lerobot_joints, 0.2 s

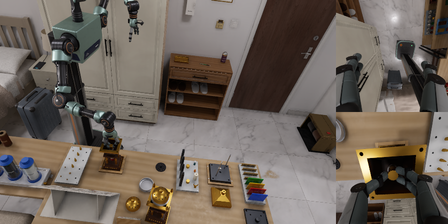R joints 10 38 81 37 -93 165, 459 -488 207, 0 -1 -100, -99 -16 0, 16, tips 0 -17 145, 12 16 147, -12 17 146. L joints 14 125 138 -55 75 -51, 314 325 581, 0 0 -100, 0 -100 0, 126, tips 0 75 145, 12 -74 147, -12 -74 147. Torso joints 943. Base. Camera 938 -1327 1377, -12 73 -67, 97 24 9
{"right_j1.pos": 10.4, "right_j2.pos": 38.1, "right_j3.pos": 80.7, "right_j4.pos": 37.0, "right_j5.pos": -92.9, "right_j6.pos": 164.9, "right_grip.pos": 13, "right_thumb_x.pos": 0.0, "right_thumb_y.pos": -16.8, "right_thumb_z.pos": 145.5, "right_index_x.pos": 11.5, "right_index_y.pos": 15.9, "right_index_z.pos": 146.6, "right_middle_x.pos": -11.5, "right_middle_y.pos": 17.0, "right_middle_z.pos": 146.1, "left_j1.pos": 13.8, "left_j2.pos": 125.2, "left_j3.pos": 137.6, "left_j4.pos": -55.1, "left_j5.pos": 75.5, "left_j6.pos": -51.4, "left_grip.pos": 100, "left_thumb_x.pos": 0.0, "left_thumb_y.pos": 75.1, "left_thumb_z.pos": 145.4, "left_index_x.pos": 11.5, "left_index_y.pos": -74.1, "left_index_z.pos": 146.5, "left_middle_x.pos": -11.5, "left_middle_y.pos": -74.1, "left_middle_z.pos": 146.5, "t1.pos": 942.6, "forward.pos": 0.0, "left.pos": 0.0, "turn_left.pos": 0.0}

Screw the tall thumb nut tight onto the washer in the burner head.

{"right_j1.pos": 10.3, "right_j2.pos": 38.4, "right_j3.pos": 81.3, "right_j4.pos": 37.4, "right_j5.pos": -93.3, "right_j6.pos": 165.2, "right_grip.pos": 13, "right_thumb_x.pos": 0.0, "right_thumb_y.pos": -17.8, "right_thumb_z.pos": 145.5, "right_index_x.pos": 11.5, "right_index_y.pos": 16.9, "right_index_z.pos": 146.5, "right_middle_x.pos": -11.5, "right_middle_y.pos": 18.0, "right_middle_z.pos": 146.1, "left_j1.pos": 14.0, "left_j2.pos": 124.7, "left_j3.pos": 137.6, "left_j4.pos": -55.4, "left_j5.pos": 75.8, "left_j6.pos": -51.2, "left_grip.pos": 100, "left_thumb_x.pos": 0.0, "left_thumb_y.pos": 75.2, "left_thumb_z.pos": 145.4, "left_index_x.pos": 11.5, "left_index_y.pos": -74.1, "left_index_z.pos": 146.5, "left_middle_x.pos": -11.5, "left_middle_y.pos": -74.1, "left_middle_z.pos": 146.5, "t1.pos": 942.6, "forward.pos": 0.2, "left.pos": 0.0, "turn_left.pos": 0.0}
